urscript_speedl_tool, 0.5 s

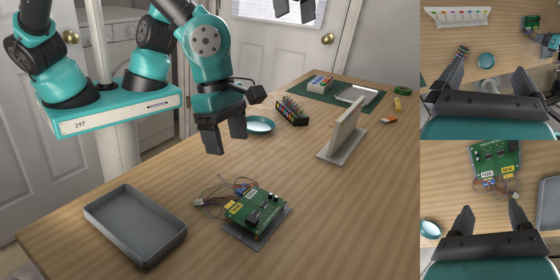R 42 281 476, 24 95 -18, -65 2 -76, 67. L 222 83 786, 12 87 -49, -82 -19 -54, 94. Camera 406, 2 51 86, 100 -3 0

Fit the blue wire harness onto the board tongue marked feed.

speedl(in_tool([-0.036, 0.002, -0.041, 0.03, 0.23, 0.00]), a=5) # right
rq_move(58) # right
speedl(in_tool([0.000, 0.000, 0.000, 0.00, 0.00, 0.00]), a=5) # left
rq_move(0) # left
